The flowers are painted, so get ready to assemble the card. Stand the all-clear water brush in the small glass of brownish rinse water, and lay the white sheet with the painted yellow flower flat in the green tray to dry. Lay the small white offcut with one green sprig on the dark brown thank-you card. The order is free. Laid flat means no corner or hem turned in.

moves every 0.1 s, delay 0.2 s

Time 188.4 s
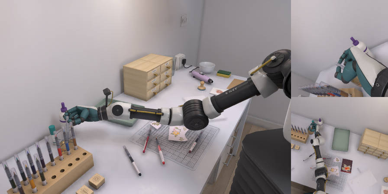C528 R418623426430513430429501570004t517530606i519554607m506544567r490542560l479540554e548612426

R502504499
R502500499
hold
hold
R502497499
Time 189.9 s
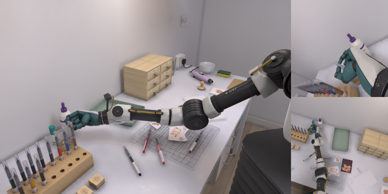C528 R418626427430513429429501570004t517530606i519554607m506544567r490542560l479540554e548612426

Rt499495501i500504500
Rt499490500i499516499m500500502r500499502l500500501
Rt499492501i498514500m500499504r500498503l500499503
Rt500499499m500499505r500498503l500499504
Rm500500504r500499503l500499504
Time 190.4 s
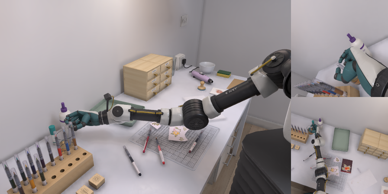C528 R418626427430513429429501570017t516523607i519564607m506544568r490541561l479540555e548612426

Rt501503499m500500503l500500502
Rr500500502l500500501
hold
Rr500500501
hold
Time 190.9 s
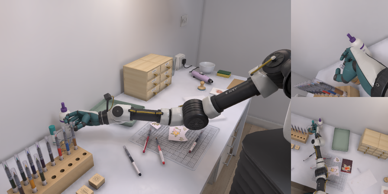C528 R418626427430513429429501570017t517524606i517570607m506543574r490540565l478539559e548612426

R504495500
R506492502
R510486506
R513478510
R515474513501499500500
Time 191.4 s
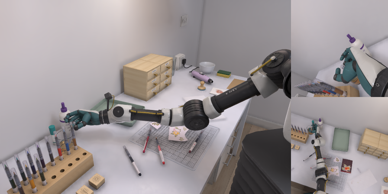C528 R419625428430513430429501570017t517524606i517570607m506543574r490540565l478539559e551614428

R517470515502499500500
R518477516505499498500
R519492518509498497500
R519507519512496496500
R520517520515495495500
